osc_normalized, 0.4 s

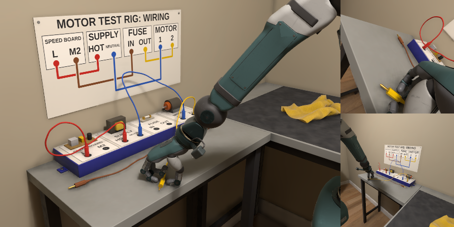R 511 102 -4, 0 -2 -100, 98 21 0, 11, tips 18 28 106, 18 65 108, 7 43 74. Base. Camera 143 715 459, 46 -82 -35, -87 -49 0

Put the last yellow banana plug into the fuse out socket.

[0.003, 0.001, -0.012, 0.005, 0.004, 0.004, 0.93, -0.006, 0.032, 0.000, 0.000, -0.045, -0.004, 0.000, 0.000, 0.000, 0.000, 0.000, 0.000]
